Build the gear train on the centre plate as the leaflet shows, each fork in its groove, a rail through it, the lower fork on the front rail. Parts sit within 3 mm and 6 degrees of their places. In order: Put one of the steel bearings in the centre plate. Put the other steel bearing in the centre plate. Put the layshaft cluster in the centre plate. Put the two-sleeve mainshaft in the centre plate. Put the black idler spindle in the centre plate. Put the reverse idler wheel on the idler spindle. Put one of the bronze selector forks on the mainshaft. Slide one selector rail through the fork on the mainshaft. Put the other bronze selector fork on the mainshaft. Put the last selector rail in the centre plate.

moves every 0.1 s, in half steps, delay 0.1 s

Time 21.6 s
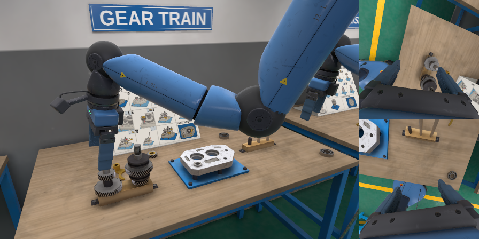C521 R612571442490599512572499569094e662540374 L449571374480598505451486586094e535537353

hold
B502504503
B506513512
B512525523
B518536534
B522546542
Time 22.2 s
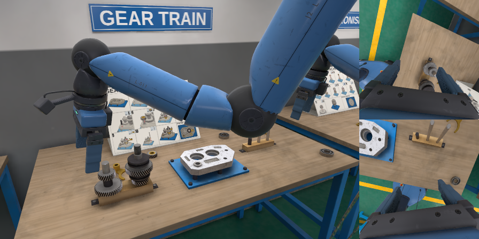C521 R601571443489599511569499573094e655540377 L441570368479598504447485584094e529537352

B524552547
B524554549
B524553549
B522548546
B519541539
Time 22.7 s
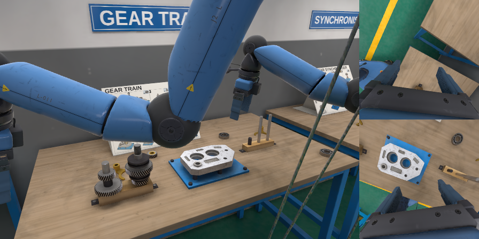C521 R547571447488599509554499584094e616540391 L404572343480598500433486572094e497537343

L508494499 B514532530
B509520519
B504508508
hold
hold
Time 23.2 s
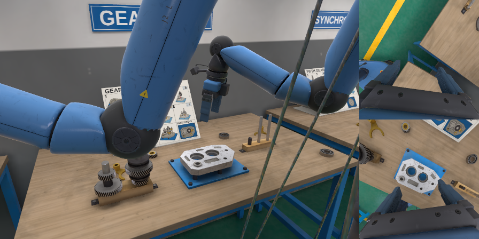C521 R525571444488599508547498588094e594540395 L390572329480598499427486567094e480537336

hold
hold
hold
hold
hold
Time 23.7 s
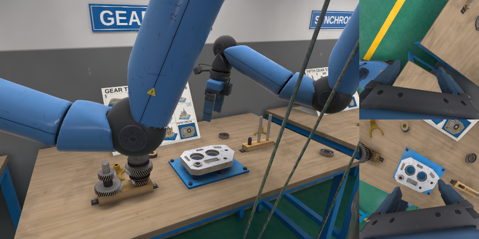C521 R526571444487599508547499588094e595540395 L392572330479598499427486567094e481537336

hold
hold
R519504503500502500500 L514500513500504500500
R535512506500506500500 L522506530499508503500
R559520511499510503500 L535512550498516505500
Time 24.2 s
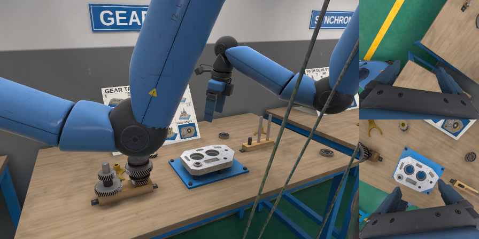C521 R529572445488599508549499587094e596540395 L394572332479598499429485568094e481537337

R582526515501510506478 L548516566497524508460
R596528520499508509500 L553514573496530511460
R598528521500506511500 L552512571495532513460
R597528523503506512500 L550512570496532515500
R596526526503508512500 L545512570497534514460
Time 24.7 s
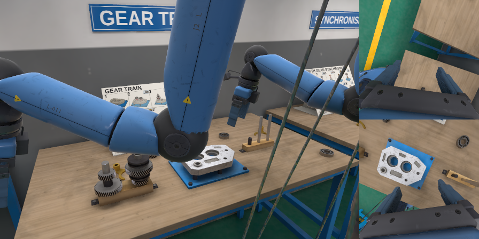C521 R553579450480598509555503583089e610543385 L407576351470595501450483585085e498542340

R594522531505512511500 L540514568497534512467
R591518535507514510500 L539514566496532511500
R592514541506514508500 L537510567495532513500
R592510547508514508500 L535508566495534513500
R591504554510512509500 L533508566497534512500
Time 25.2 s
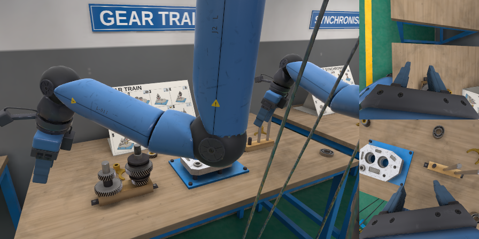C521 R579584459471594516564507577072e616543374 L418579369459591508482483597044e514543339

R587498560512508508500 L527504569497532512500
R587496560513508505500 L522500571495532513500
R588496558512508503500 L520498572495534513500
R593504545512508503500 L530498565497534512500
R598514530514510503500 L543496555496532515500
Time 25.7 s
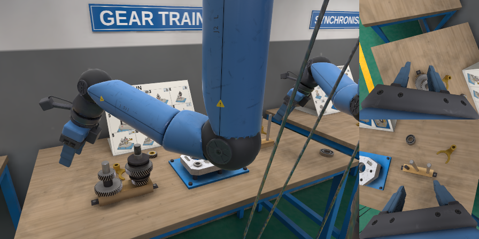C521 R604584475466589529570503572072e613543378 L425579389452586518515488598044e519543336

R600526509512514503500 L557494541496532515500
R600532494512516503500 L565496529495532513500
R594538481512518502500 L562510523495530513500
R588544471510518502500 L552526524494528511500
R584550468510520502500 L529536518496520506500
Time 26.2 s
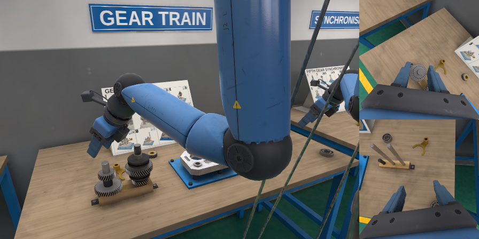C521 R631593474468584544579498561072e612543378 L441581399448581528545498590044e527542327

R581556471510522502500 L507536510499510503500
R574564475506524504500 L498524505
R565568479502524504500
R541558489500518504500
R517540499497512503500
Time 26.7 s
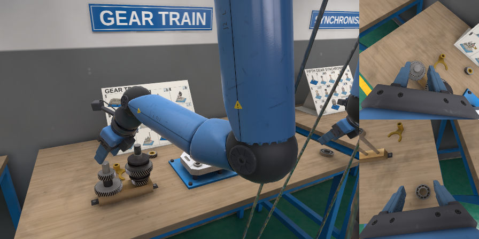C521 R651609467475580555590499543072e611543379 L443587401448580531551500586044e528541324

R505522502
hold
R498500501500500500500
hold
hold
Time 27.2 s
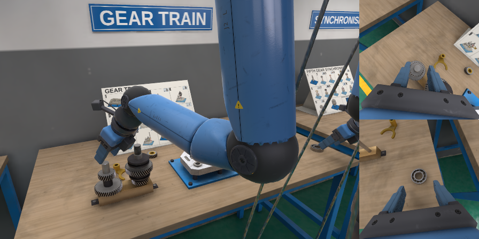C521 R652614467476580555592500540072e612543381 L443587401448580531551500586044e528541324

hold
hold
R496498515
R489498529502498499500
R486496534
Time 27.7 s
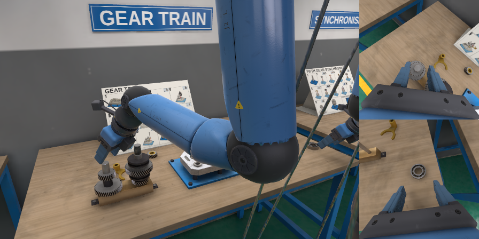C521 R651613470476580555592500540072e613543381 L443586401448580531551500586044e528541324

R488492533500498500500
R493490525
R496490515
R494500516500502500500
R493510518500504500500
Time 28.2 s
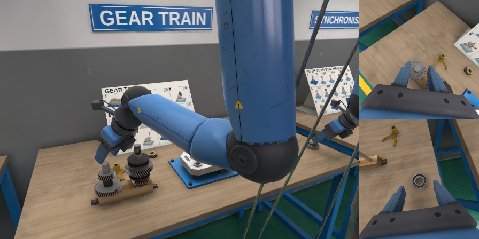C521 R649612477475580555591500541072e615543384 L443586401448580531551500586044e528541324

R494510511
hold
hold
hold
R499492507500498500500
R495486513
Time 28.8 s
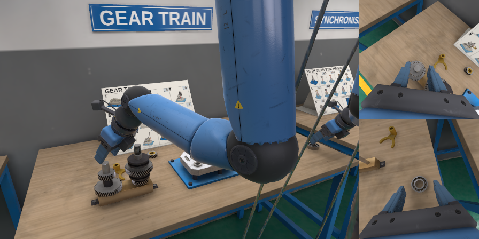C521 R648613479476580555592500540072e616543385 L443587401448580531551500586044e528541324

R495490513502498499500
R496498511
R496506511500502500500
R495512513498502501500
R495508509
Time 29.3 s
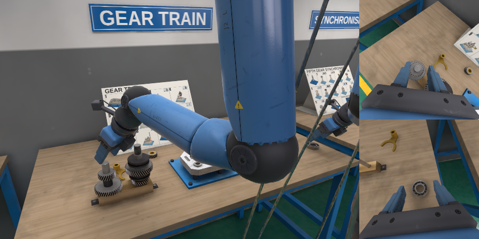C521 R647612482476580556591499540072e617543387 L443587401448580531551500586044e528541324

hold
R500500500
hold
R500500500
R498506501
R497514503
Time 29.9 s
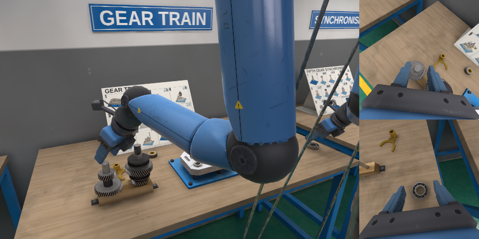C521 R646613483476580555592500540072e617543388 L443587401448580531551500586044e528541324

R498520505
R499522507500502500460
R498522505500502500460
R497516503500500500460
R498508501
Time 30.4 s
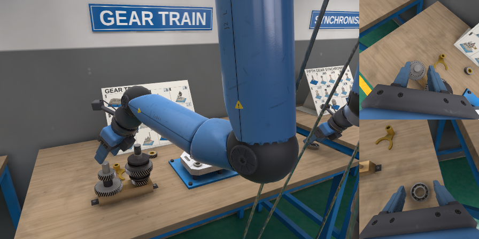C521 R645619485476580555592500540072e619543390 L443587401448580531551500586044e528541324

R500502500500500500460
R500500500500500500460
R500500500500500500490
R500500500500500500490
R500500500500500500490
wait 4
R495482498
R485464496500496500500
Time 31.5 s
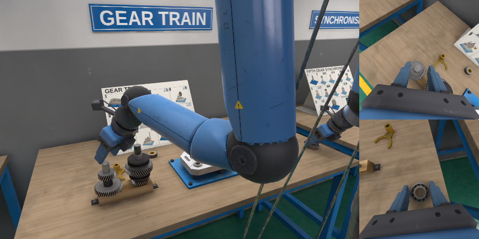C521 R645620485476580555592500540052e619543390 L443587401448580531551500586044e528541324

R455454487500488500500
R424450476500482500500
R403458468498476501500
R396470466497472499500
R394480467497472499500
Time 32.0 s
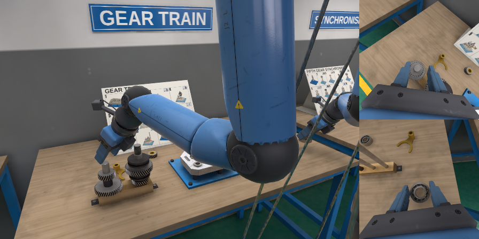C521 R630609480470581551586500551052e613543381 L443586401448580531551500586044e528541324

R392484466497472499500
R392486466497470499500
R394486465498470501500
R394486465498474501500
R393486463497476499500
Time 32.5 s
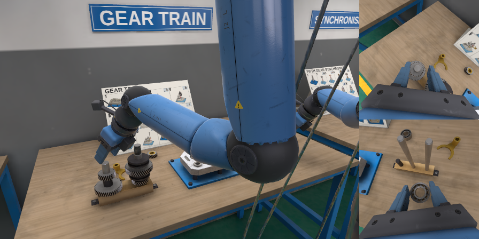C521 R600604471459583539569500573052e611542370 L443586401448580531551500586044e528541324

R394484465499476498500
R394484467499478498500
R393486468497482499500
R393486468497484499500
R394486467497488499500
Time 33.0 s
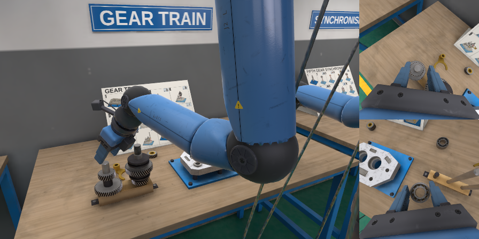C521 R571600461455585529553499585052e617542367 L443586401448580531551500586044e528541324

R394486467497490499500
R394488467
R393492470499496498500
R395504469499494498500
R403516472497492499500
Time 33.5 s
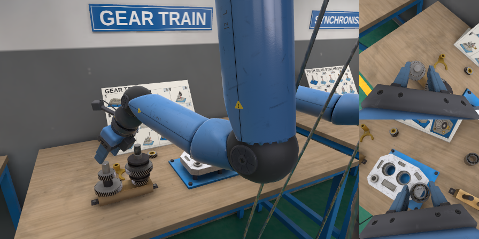C521 R542597452455586524546499589052e618543376 L443586401448580531551500586044e528541324

R435526480498494501500
R467528490500496500500
R488518497
hold
hold
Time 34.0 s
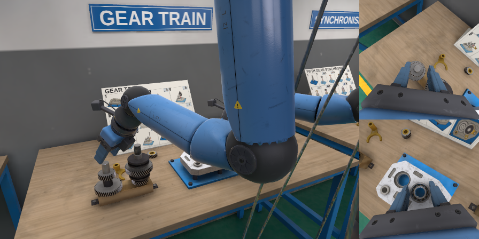C521 R526603448455587521542499591052e613543382 L443587401448580531551500586044e528541324

hold
R499500498
R499504498499500503500
R499508498
R500510500
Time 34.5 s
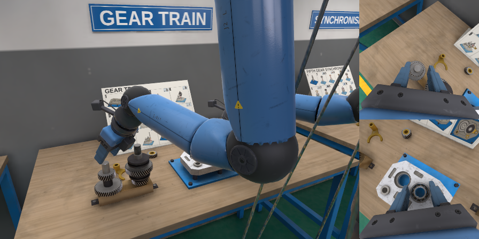C521 R526604447454586521542500591052e613543382 L443587401448580531551500586044e528541324

R500508500
R498504501501500502500
R496502502502500506500
R500502500504500509500
R502502499506500513500
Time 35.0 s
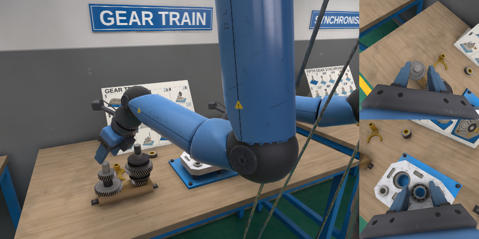C521 R526606448452585522542501591052e613543382 L443587401448580531551500586044e528541324

R502502499507500512500
R502504499504500509500
R502506499
R500506500501500502500
hold
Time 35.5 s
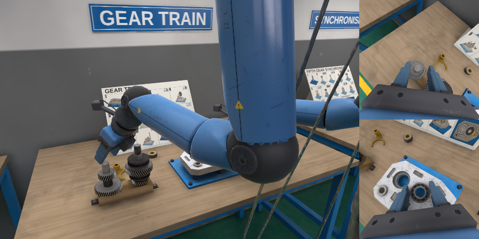C521 R526607447445580525542501591052e616543380 L443586401448580531551500586044e528541324

hold
R499502498500500500510
hold
hold
hold
R501500502 L500500500
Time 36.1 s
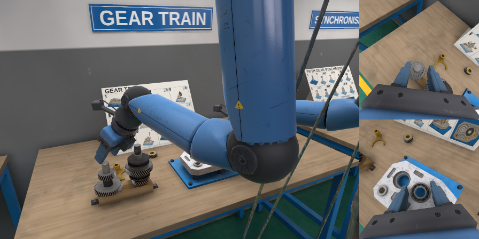C521 R526607447444579525541500591061e616543379 L443586401448580531551500586044e528541324

R502486504 L498506501
R503468507 L496514502
R513458529502504499500 L493522503
R524458555504512498511 L490528502
R534476579504518498500 L490530502498500501500
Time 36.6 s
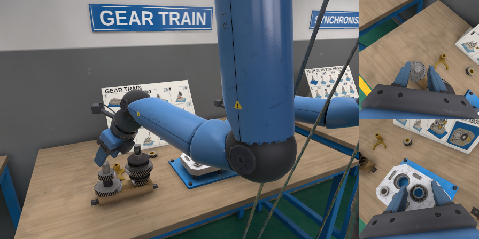C521 R528601450445579526543499590062e616543379 L442590401448580531551500586044e527541325

R539498596503524501500 L491528504498500501460
R544510601503526501500 L493524505500500500460
R544512603503526501500 L495518504500500500460
R546514602503524501500 L498508501
R545514600504524500500
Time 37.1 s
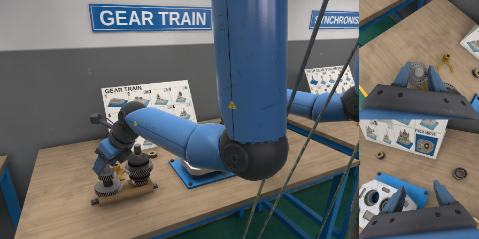C521 R539600476452578539561498579073e610543386 L440597402448580530551501586044e526542327

R542518597503522501500 L502500499501500502471
R538524597503522501500
R532536595501522502500 L500500500500500500500
R526544587499520503500
R517538565499516503500
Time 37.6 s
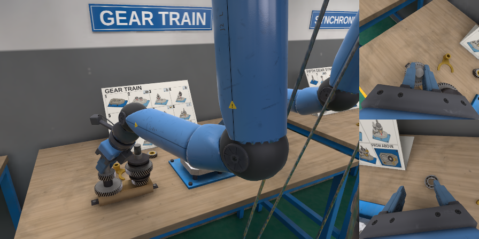C521 R549607503460577550576498565073e604540403 L440597402448580530551500586022e526542327

R510526539499510503500
R504512515
R501502502500502500500
R499500498
hold
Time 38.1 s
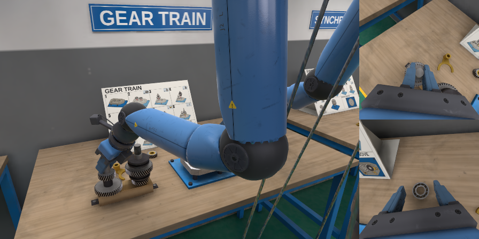C521 R552613513462576552581500558073e601537414 L440597402448580530551500586022e526542327

hold
hold
hold
R498500501
hold
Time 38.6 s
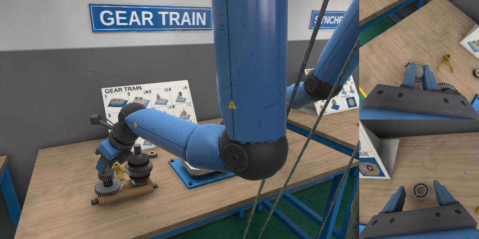C521 R552613513462577552581500558073e601536414 L440597402448580530551500586022e526542327

hold
hold
R500508500
R499514503
R498520505
R496524506500500500460
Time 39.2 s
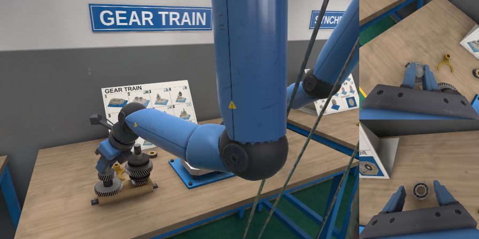C521 R552615513462577552581500558073e600536415 L440597402448580530551500586022e526542327

R498522505500500500460
R498514505500500500460
R501508502500500500460
R500502500500500500460
R501502497500500500490
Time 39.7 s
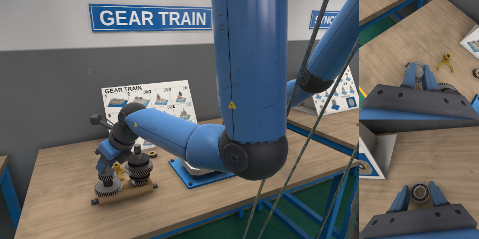C521 R551619515462577552581500558052e598533420 L440597402448580530551500586022e526542327

R501502497500500500490
R502502499500500500490
hold
hold
R500502500
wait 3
R500486500
R498468496
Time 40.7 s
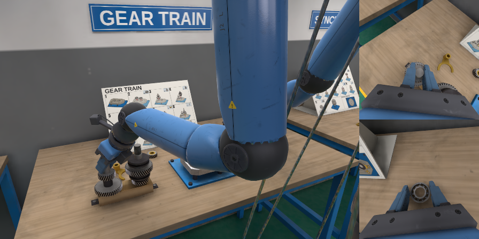C521 R551619515462576553581500558052e598533420 L440597402448580530551500586022e526542327

R488442483499496498500
R480428463499492498500
R469434444497490499500
R459450426497486499500
R453468416497482499500
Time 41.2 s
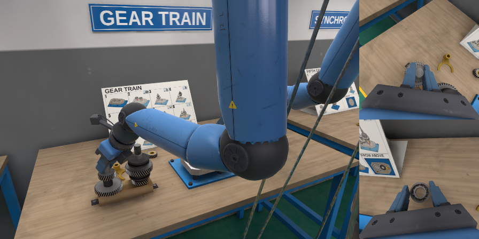C521 R547605507461578549578500562052e602539407 L440597402448580530551500586022e526542327

R449482411497480497500
R448486409497478497500
R450488408497478499500
R450488408497476499500
R450488408497476497500
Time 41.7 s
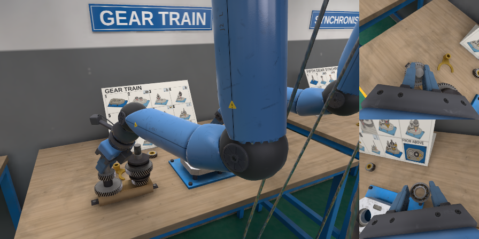C521 R534599482455580540566500576052e605542394 L440597402448580530551500586022e526542327

R450488408497476497500
R450490408497474497500
R450490408497474497500
R451494408497474497500
R454508413499476498500
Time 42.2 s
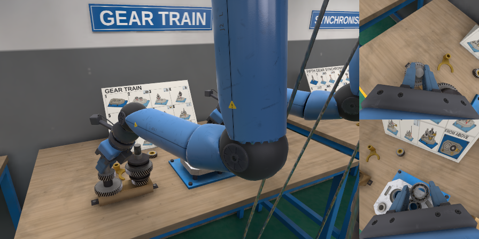C521 R520596457450583526547500589052e608543387 L440597402448580530551500586022e526542327

R459524424499478498500
R474532450497486499500
R489528479498492501500
R497516493
R499504498
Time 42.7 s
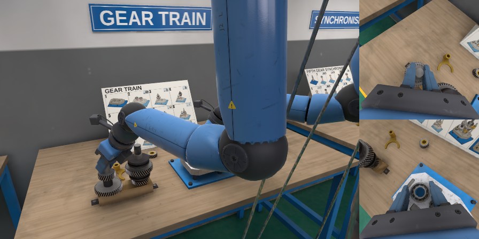C521 R511602441448584517532500595052e607543386 L440597402448580530551500586022e526542327

R500500500
hold
hold
R500502500
R500508500502500499500
R500510500
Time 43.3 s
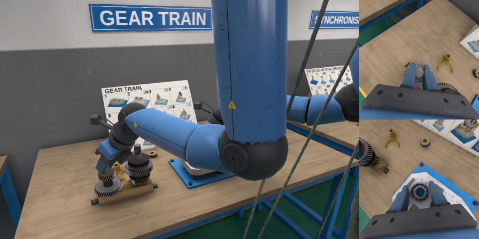C521 R511604441448584517531500595052e607543386 L440597402448580530551500586022e526542327

R500508500
R499504503501500502500
R498500501502500506500
R500500500503500512500
R500502500504500514500
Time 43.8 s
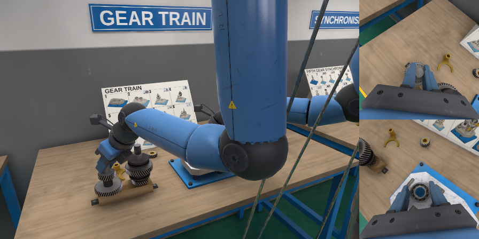C521 R511605441446582518531499595052e607543386 L440597402448580530551500586022e526542327

R502504499505500511500
R503504501504502509500
R503506501
R500506500501500502500
R500504500
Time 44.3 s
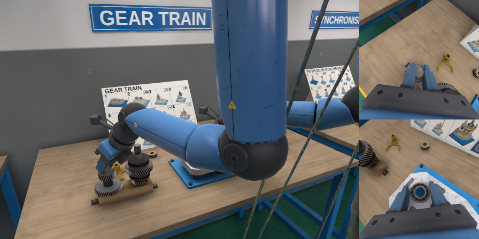C521 R511607441439576521532499595052e611543384 L440597402448580530551500586022e526542327

hold
hold
R500502500500500500510
hold
hold
hold
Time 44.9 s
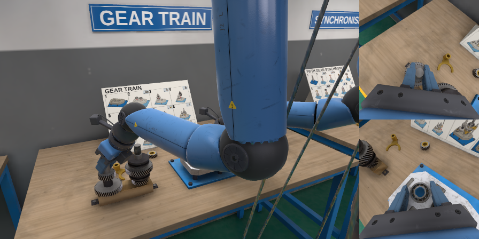C521 R511607441439576521532500595061e611543384 L440597402448580530551500586022e526542327

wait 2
R504496498
R513486494
R531472491502498499500
R552460484504494498500
R571466478506494498523 L500496500
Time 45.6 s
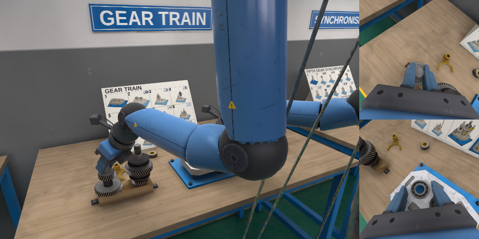C521 R515604439439576521531499595062e614543381 L440597402448580530551500586022e526542327

R584486477504496498500 L500490500
R589502475 L500480500
R593508473 L500468500
R593506473498504501500 L502462499
R589502475496510502500 L504462498
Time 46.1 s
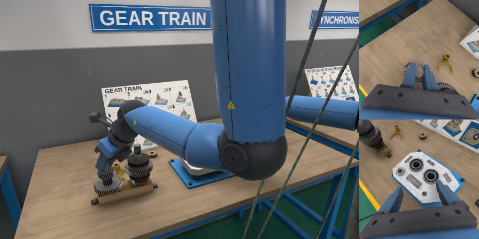C521 R538600433439577520528497596085e630540366 L440595402448580530551501586022e526542327

R574498479496510502500 L504472498
R551496487496510502500
R528498494498508501500
R512500497
hold
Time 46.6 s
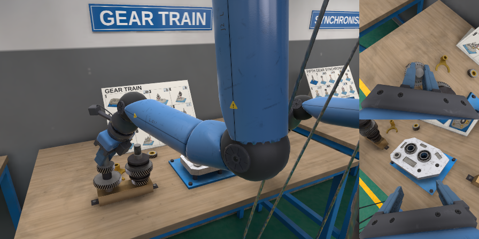C521 R555600428440576523536500593085e635535351 L440590402448580530551500586022e526542327

hold
hold
hold
hold
R504498498 L503492497
